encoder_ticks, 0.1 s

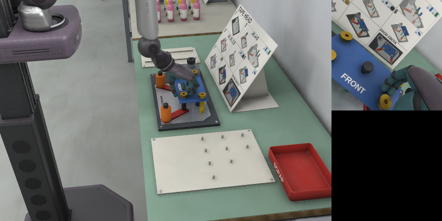R joints -7 65 -11 115 -15 -39 16, 492 1 92, 1 0 -100, 100 9 1, 38, tips 15 20 124, 24 74 125, 6 73 125, -10 41 66, -21 39 60. Torso joints 907. Base. Camera 330 -1174 845, 7 82 -57, 99 -11 -3
1970,2789,1922,3361,1876,1603,2225,38,15,20,124,24,74,125,6,73,125,-10,41,66,-21,39,60,907,0,0,2048

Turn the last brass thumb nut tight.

1974,2791,1924,3359,1875,1603,2225,37,15,20,124,24,72,125,6,72,125,-10,41,67,-21,39,59,908,0,0,2048
